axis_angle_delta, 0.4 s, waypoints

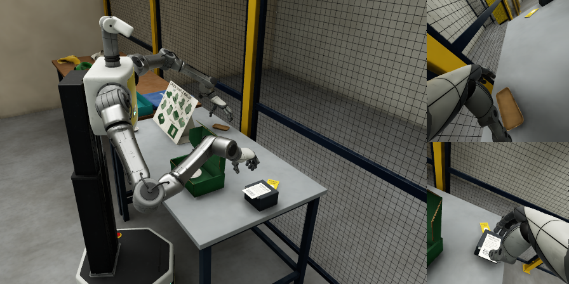R 603 -226 223, 4 31 -95, 89 42 18, 43, tips 14 21 134, 25 80 135, 6 80 135, -12 81 132. L 589 609 76, 2 -2 -100, -84 54 -3, 104, tips 7 24 126, 25 -126 126, 6 -126 127, -12 -126 123. Base. Camera 351 -1527 1063, 8 88 -48, 100 -8 2

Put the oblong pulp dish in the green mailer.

right position: 0.0 0.0 0.0; rotation: 0.72 0.69 0.04 0.1; gripper: 4.3; thumb: 0.0 0.0 0.0; index: 0.0 0.0 0.0; middle: 0.0 0.0 0.0
left position: 0.4 0.0 -6.1; rotation: 0.51 -0.45 -0.74 0.5; gripper: 10.3; thumb: 0.0 -0.1 -0.1; index: 0.0 0.0 0.1; middle: 0.0 0.0 -0.1; ring: 0.0 -0.1 0.0
base: 0.0 0.0 0.0
